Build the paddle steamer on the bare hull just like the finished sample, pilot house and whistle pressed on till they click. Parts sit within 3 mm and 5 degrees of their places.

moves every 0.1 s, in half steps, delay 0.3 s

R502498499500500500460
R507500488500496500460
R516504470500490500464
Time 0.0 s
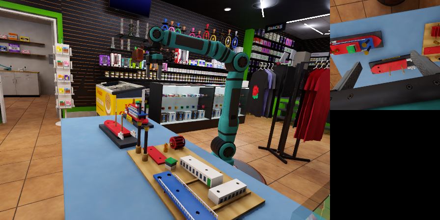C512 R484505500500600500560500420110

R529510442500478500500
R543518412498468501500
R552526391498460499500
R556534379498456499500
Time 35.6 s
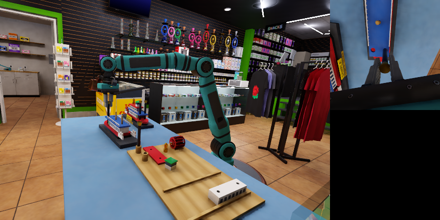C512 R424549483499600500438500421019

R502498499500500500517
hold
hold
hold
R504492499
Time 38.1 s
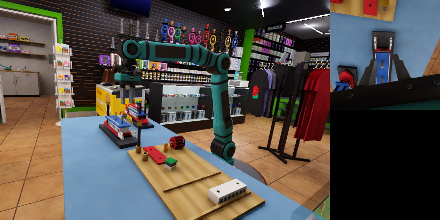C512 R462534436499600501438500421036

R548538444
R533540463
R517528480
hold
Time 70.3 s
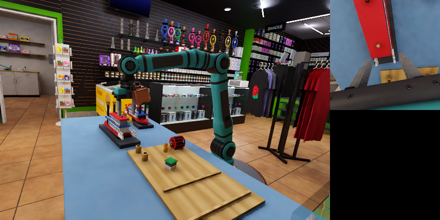C512 R459550447500600501577500563063

R605514390499492498500
R605516390
R603518391498494501500
R604522393498492499500
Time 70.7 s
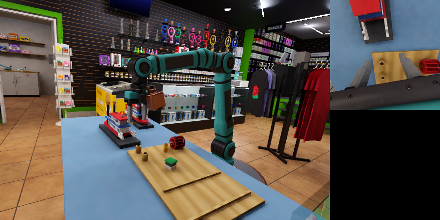C512 R476552429500600501575500566063

R602526393498492499500
R600532394498492499500
R597538397
R588542410500494500500
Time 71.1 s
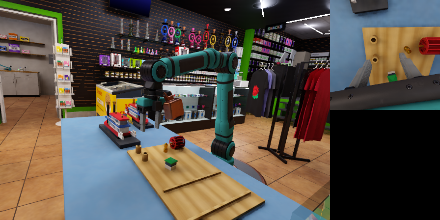C512 R492555412500600501572500569063

R574544424
R555546444499496498500
R535544463498498499500
R521530479498498499500
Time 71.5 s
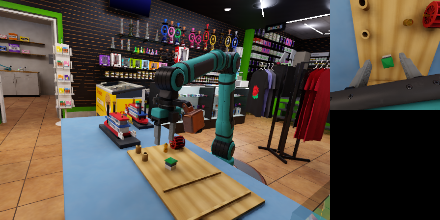C512 R507561396499600501570500571063

hold
hold
R501500502
hold
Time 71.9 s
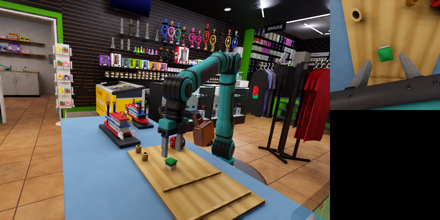C512 R513568389500600500569500572063

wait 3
R499498504
hold
hold
R499496504
hold
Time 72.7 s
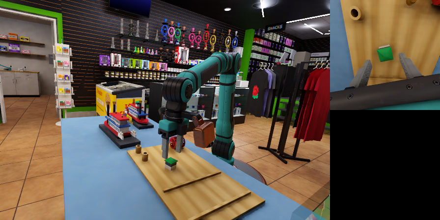C512 R513568389500600500569500573063

hold
hold
R501510502500500500488
R501522504
R501540504
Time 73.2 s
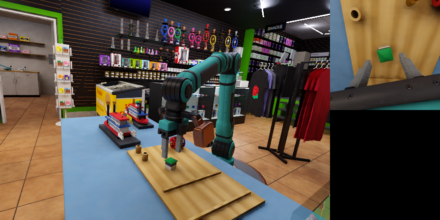C512 R513568390500600500569500573063

R501548504
R501546502
R501538502
R501524502
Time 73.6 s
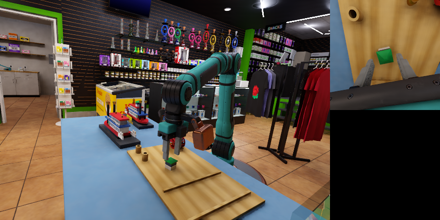C512 R513571390500600500569500573051

hold
hold
hold
hold
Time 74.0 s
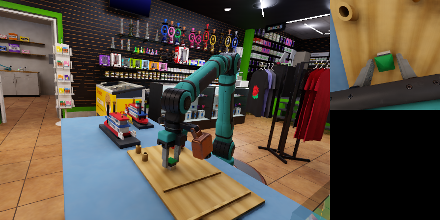C512 R513578390500600500569500573051

R501496502500500500472
hold
hold
hold
R497488505
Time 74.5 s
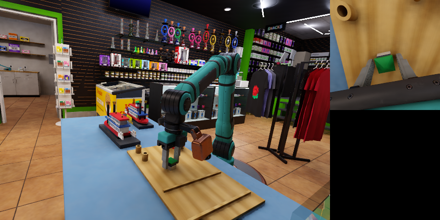C512 R513579390500600500569500573040

R493468510
R477448528498502501500
R457430552
R434424575500504500500
R422426589500506500500
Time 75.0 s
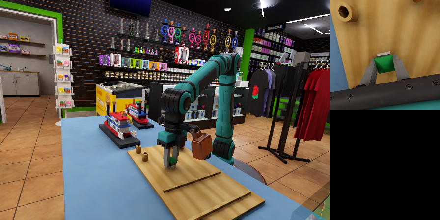C512 R512578390500600500569500573034

R413432596
R410438599501506502500
R409442602502506501500
R407446604502506501500
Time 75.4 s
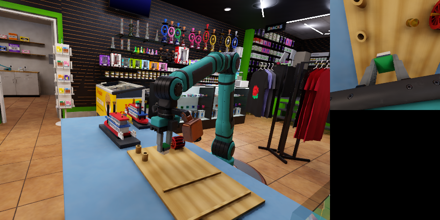C512 R504567400500600500570500571034

R406448607502506499500
R406452607500506500500
R406456607500508500500
R406458607501508502500
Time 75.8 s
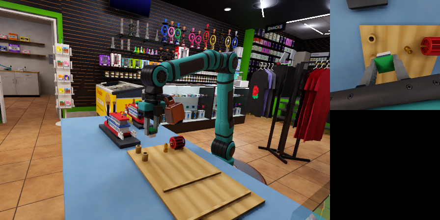C512 R490558415500600500572500569034

R404460607
R404462607502506501500
R404466607502506501500
R404468607502506501500
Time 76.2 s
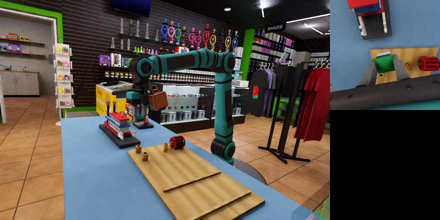C512 R475551432501600499575500566034

R404474607502506501500
R406480605501506502500
R412488599501506502500
R421498588501506502500
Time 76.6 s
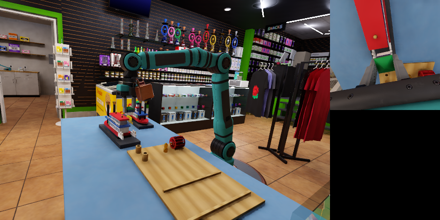C512 R459545448500600500577500564034

R437508570
R455520553502504499500
R472522533
hold
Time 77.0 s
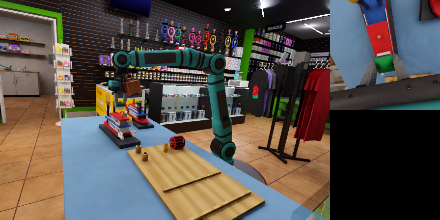C512 R444543464500600500579500562034

hold
R500498500501500502500
R502498499
hold
